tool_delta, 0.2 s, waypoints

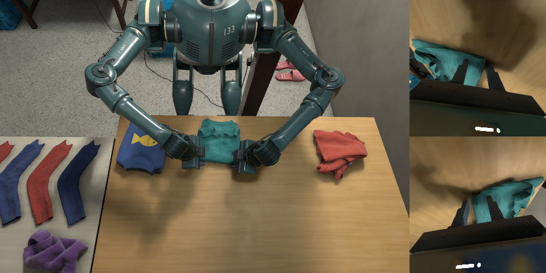R 1 836 317, 35 92 19, -1 -20 98, 40. L 125 836 306, -32 92 23, -14 20 -97, 42. Base. Camera 859, 1 90 43, 100 -2 0

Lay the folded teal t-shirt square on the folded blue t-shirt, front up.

R501500508501499501500 L501500507 B500500500
